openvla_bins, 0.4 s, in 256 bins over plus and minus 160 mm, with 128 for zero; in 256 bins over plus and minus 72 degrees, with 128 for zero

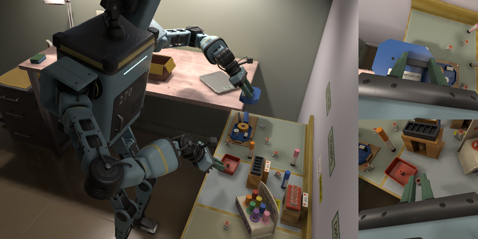R 159 178 1162, 73 42 54, 24 58 -78, 13. L 339 -129 1439, 63 74 26, -35 56 -75, 45. Base. Camera 1770, 0 -80 -59

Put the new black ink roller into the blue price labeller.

159 86 185 129 113 117 16 128 128 128 128 128 128 82 128 128 128
